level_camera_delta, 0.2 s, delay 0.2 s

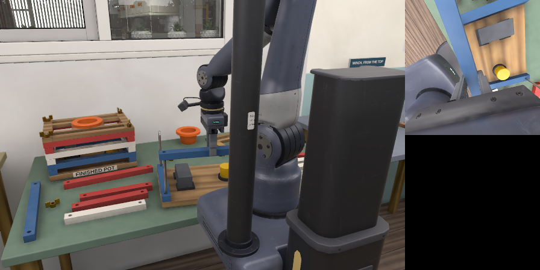R 27 368 875, 0 100 0, -20 0 98, 27. Base. Camera 549, 0 34 94, 100 0 0

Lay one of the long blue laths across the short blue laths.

R500511500500500500473 B500500500
